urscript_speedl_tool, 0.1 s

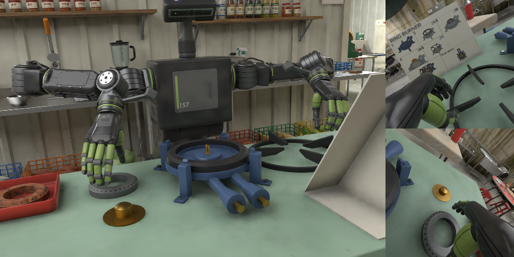R -203 283 737, 0 100 -2, -7 -2 -100, 96, tips 15 -23 117, 21 116 118, 4 117 119, -12 117 115, -28 114 95. L 367 250 930, -16 97 -21, -31 15 94, 32, tips 15 -23 124, 21 -71 125, 4 -70 125, -12 -71 121, -27 -73 110. Base. Camera 325, -1 25 97, 100 5 0

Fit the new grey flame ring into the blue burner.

speedl(in_tool([0.000, -0.003, 0.076, 0.00, 0.00, 0.00]), a=5) # right
rq_move(0) # right
set_thumb([0.000, 0.000, 0.000]) # right
set_index([0.000, 0.000, 0.000]) # right
set_middle([0.000, 0.000, 0.000]) # right
set_ring([0.000, 0.000, 0.000]) # right
set_little([0.000, 0.000, 0.000]) # right
speedl(in_tool([0.000, 0.000, 0.000, 0.00, 0.00, 0.00]), a=5) # left
rq_move(170) # left
set_thumb([0.000, 0.000, 0.000]) # left
set_index([0.000, 0.000, 0.000]) # left
set_middle([0.000, 0.000, 0.000]) # left
set_ring([0.000, 0.000, 0.000]) # left
set_little([0.000, 0.000, 0.000]) # left
set_base([0.000, 0.000, 0.00])
